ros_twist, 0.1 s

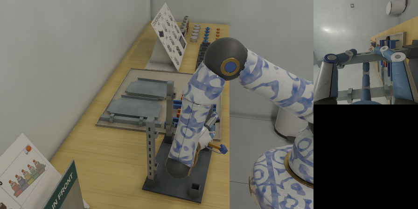R 370 -153 150, -27 -96 -3, 58 -13 -80, 40, tips 0 -33 148, 33 12 148, -13 9 143. Base. Camera 382 678 749, 16 -82 -55, -98 -19 0

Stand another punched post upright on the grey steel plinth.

twist: {linear: {x: 0.049, y: 0.095, z: 0.010}, angular: {x: 0.64, y: -0.16, z: -0.01}}
gripper: {position: 0.039}
thumb: {thumb_x: 0.000, thumb_y: 0.016, thumb_z: 0.000}
index: {index_x: 0.000, index_y: 0.000, index_z: 0.000}
middle: {middle_x: 0.000, middle_y: 0.000, middle_z: 0.000}
cmd_vel: {linear: {x: 0.000, y: 0.000}, angular: {z: 0.00}}
